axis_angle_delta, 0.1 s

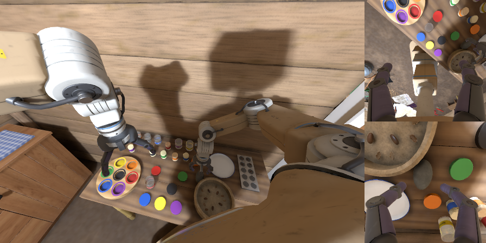R 310 -302 74, 0 0 -100, 69 72 0, 66, tips 0 -46 146, 0 37 147. L 347 -16 390, 0 0 -100, 0 -100 0, 126, tips 0 75 146, 0 -74 147. Base. Head -32 42. Camera 87 -47 746, 63 -39 -67, -53 -85 0

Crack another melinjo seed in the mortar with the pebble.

right position: -0.5 0.1 -0.5; rotation: 0.01 0.01 1.00 7.5; gripper: 6.5; thumb: 0.0 0.5 0.0; index: 0.0 0.4 0.0
left position: 0.0 0.0 0.0; rotation: -0.99 0.03 -0.13 0.1
base: 0.0 0.0 0.0
